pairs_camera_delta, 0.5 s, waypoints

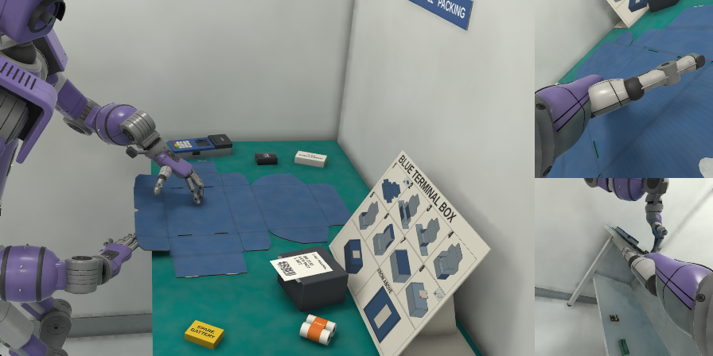R -359 234 1494, 7 60 80, 28 -78 56, 28, tips 55 104 74, 26 140 101, 5 154 102, -18 144 98. L -245 55 1665, -6 89 45, -100 -8 3, 73, tips 122 -15 48, 21 -106 124, 6 -101 125, -13 -107 122. Base. Camera 1646, 6 -89 -45

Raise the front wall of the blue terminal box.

R: position x=-3 y=-19 z=-11 rotation rx=-1.8 ry=-0.6 rz=+0.0 grip=+1 thumb thumb_x=+0 thumb_y=+0 thumb_z=+1 index index_x=+1 index_y=+3 index_z=-4 middle middle_x=+0 middle_y=-1 middle_z=+1 ring ring_x=-1 ring_y=+1 ring_z=-2 | L: position x=+1 y=-1 z=-1 rotation rx=+0.4 ry=-3.3 rz=+6.6 grip=+1 thumb thumb_x=+0 thumb_y=+0 thumb_z=+0 index index_x=+0 index_y=+0 index_z=+0 middle middle_x=-1 middle_y=+0 middle_z=+1 ring ring_x=+0 ring_y=+0 ring_z=+0 | base forward=+0 left=+0 turn_left=+0.0
